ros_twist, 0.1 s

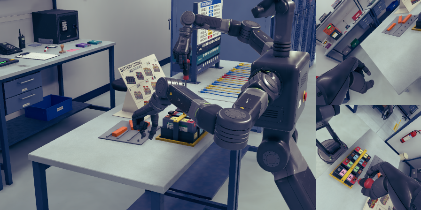R 493 -290 308, 1 -31 -95, -3 95 -31, 29, tips 15 23 126, 24 67 126, 6 68 127, -10 40 66, -21 39 59. L 366 371 201, 0 0 -100, -99 17 0, 6, tips 16 -32 124, 16 -62 126, 6 -43 74, -10 -40 66, -22 -39 59. Base. Camera -306 1658 792, 42 -85 -31, -90 -44 0

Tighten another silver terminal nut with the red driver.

right_twist: {linear: {x: 0.012, y: 0.001, z: 0.003}, angular: {x: -0.01, y: 0.00, z: -1.99}}
right_gripper: {position: 0.014}
right_thumb: {thumb_x: 0.006, thumb_y: 0.063, thumb_z: -0.023}
right_index: {index_x: -0.007, index_y: -0.014, index_z: -0.006}
right_middle: {middle_x: 0.001, middle_y: -0.017, middle_z: -0.012}
right_ring: {ring_x: 0.000, ring_y: 0.000, ring_z: -0.018}
right_little: {little_x: -0.001, little_y: 0.003, little_z: -0.018}
left_twist: {linear: {x: 0.000, y: 0.000, z: 0.000}, angular: {x: 0.00, y: 0.00, z: 0.00}}
left_gripper: {position: 0.006}
left_thumb: {thumb_x: 0.000, thumb_y: 0.000, thumb_z: 0.000}
left_index: {index_x: 0.000, index_y: 0.000, index_z: 0.000}
left_middle: {middle_x: 0.000, middle_y: 0.000, middle_z: 0.000}
left_ring: {ring_x: 0.000, ring_y: 0.000, ring_z: 0.000}
left_little: {little_x: 0.000, little_y: 0.000, little_z: 0.000}
cmd_vel: {linear: {x: 0.000, y: 0.000}, angular: {z: 0.00}}
